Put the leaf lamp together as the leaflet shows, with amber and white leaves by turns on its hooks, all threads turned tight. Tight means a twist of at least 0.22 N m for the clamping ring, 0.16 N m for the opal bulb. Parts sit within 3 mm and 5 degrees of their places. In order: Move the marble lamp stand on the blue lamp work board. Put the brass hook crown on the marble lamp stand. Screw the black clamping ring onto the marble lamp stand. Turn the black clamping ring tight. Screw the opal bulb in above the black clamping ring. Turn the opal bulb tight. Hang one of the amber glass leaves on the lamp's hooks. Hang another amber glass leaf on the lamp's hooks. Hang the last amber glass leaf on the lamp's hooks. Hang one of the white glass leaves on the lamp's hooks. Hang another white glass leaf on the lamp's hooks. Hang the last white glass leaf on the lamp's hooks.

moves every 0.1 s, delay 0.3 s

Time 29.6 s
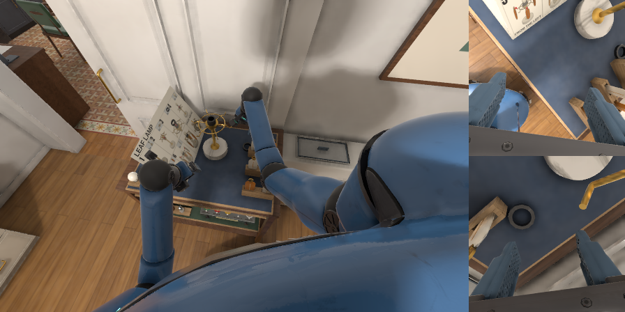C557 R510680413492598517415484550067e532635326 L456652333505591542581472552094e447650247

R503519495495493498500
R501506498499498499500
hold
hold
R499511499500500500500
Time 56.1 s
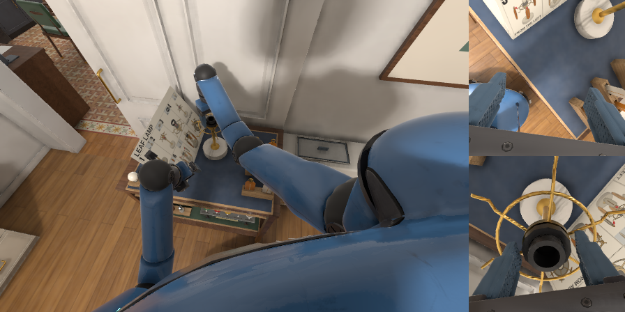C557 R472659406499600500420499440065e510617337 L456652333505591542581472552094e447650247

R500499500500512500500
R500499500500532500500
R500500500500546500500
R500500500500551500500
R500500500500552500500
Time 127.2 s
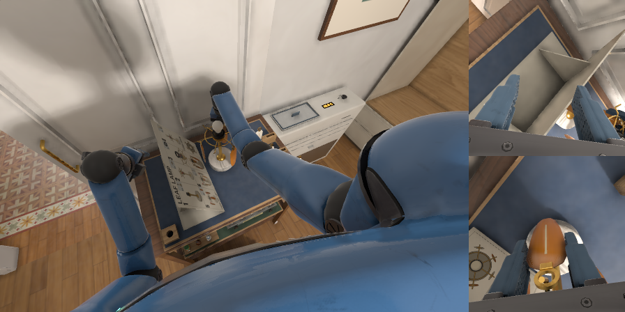C557 R484679410500600500599500484043e516621336 L418641341487584553543457579064e439648255

hold
hold
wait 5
R500487499
R500473499
R502462501501505500500
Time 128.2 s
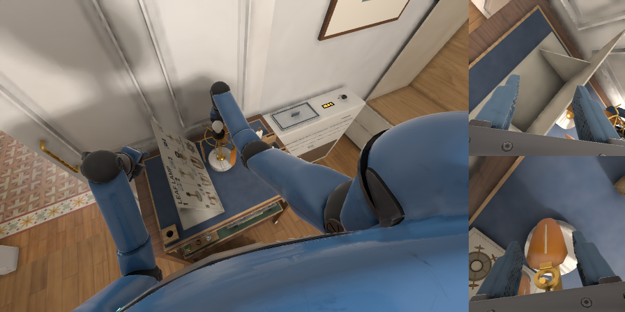C557 R484679410500600500599500484060e516621336 L418641341487584553543457579064e439648255

R504458504502512501500
R508468507503525502500
R512481509505538504500
R515491509505543505500
R516495508504544505500
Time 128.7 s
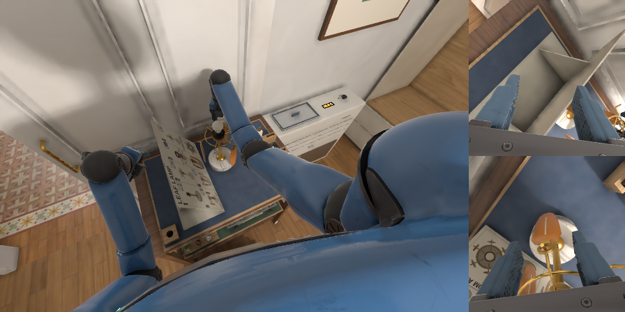C557 R485664410499600502597501476060e516620337 L418641341487584553543457579064e439648255

R517498507504544506500
R517500505503544507500
R517502502502544507500
R518502502501543507500
R518504501501543508500
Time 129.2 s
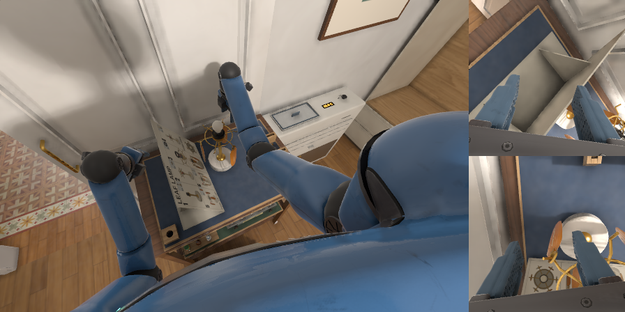C557 R493658415496599513551513415060e521624336 L418641341487584553543457579064e439648255

R518505500500544509500
R518507499499544509500
R517506499499543508500
R516506498499543508500
R516506498499544509500
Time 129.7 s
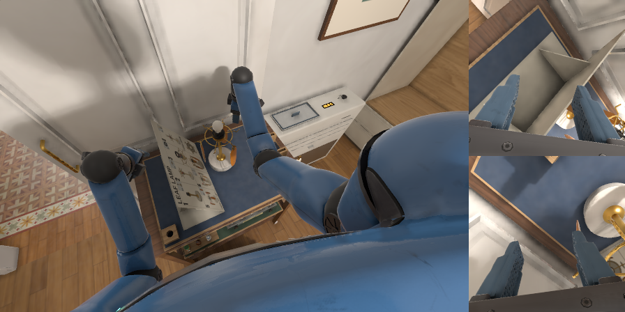C557 R503660416495598519470517406060e527628332 L418641341487584553543457579064e439648255

R516507498498544509500
R515507498497543509500
R514505499497543509500
R514505499497543508500
R512505498497543508500
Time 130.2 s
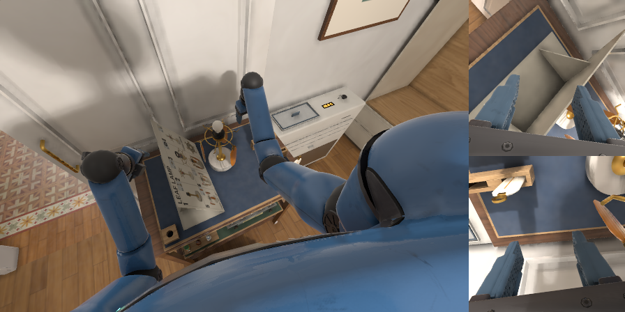C557 R512664415495598521409504460060e531632329 L418641341487584553543457579064e439648255

R511505498496544508500
R511504498496544507500
R511504498496544507500
R510504498496544506500
R509503499496543506500
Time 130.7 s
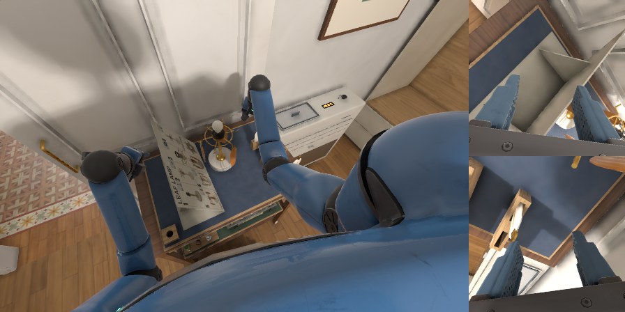C557 R519667415496598518409489540060e534633329 L418641341487584553543457579064e439648255

R509502499496544506500
R508501498496544505500
R507500498496544504500
R506500499495544504500
R506500499495544503500
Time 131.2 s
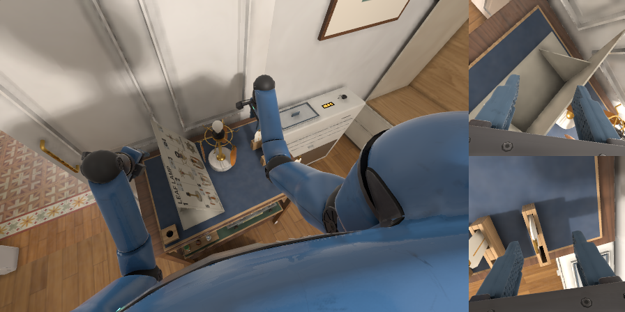C557 R524669414497599513471487595060e536632330 L418641341487584553543457579064e439648255

R506500498496544502500
R505501498496543501500
R504501499496542501500
R503505499496536501500
R502508498497528500500
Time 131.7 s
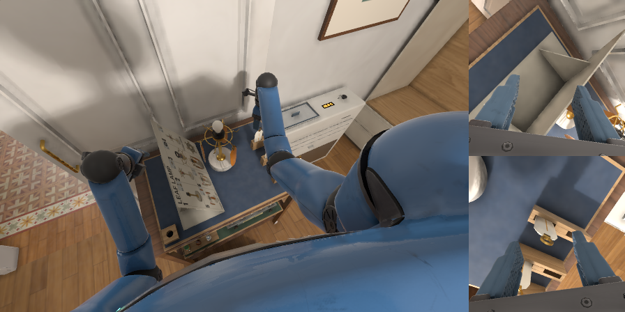C557 R528669413499600506551495586060e537630332 L418641341487584553543457579064e439648255

R501506499498516500500
hold
hold
hold
hold
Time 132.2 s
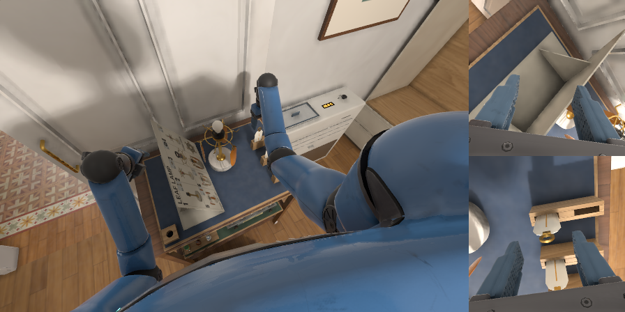C557 R529672413500600500590500543060e537628335 L418641341487584553543457579064e439648255

hold
R499499499
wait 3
R501515499
R501529499
R501531500500501500500
